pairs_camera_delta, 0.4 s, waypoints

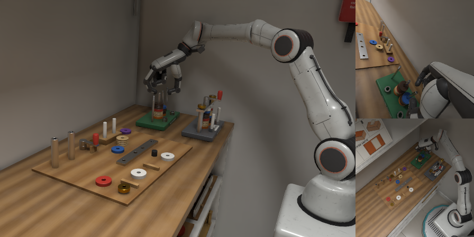R -64 -98 1257, -9 95 31, -98 -2 -21, 24, tips 23 36 155, 24 99 156, 9 64 90, -14 61 80, -31 59 73. Base. Camera 1276, 9 -95 -31

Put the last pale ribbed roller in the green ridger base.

position x=-12 y=-3 z=-41 rotation rx=-1.2 ry=+10.2 rz=+3.2 grip=-1 thumb thumb_x=+1 thumb_y=-2 thumb_z=+0 index index_x=-1 index_y=+0 index_z=+0 middle middle_x=+0 middle_y=-3 middle_z=+15 ring ring_x=+0 ring_y=-5 ring_z=+11 little little_x=+0 little_y=-2 little_z=+6 | base forward=+0 left=+0 turn_left=+0.0
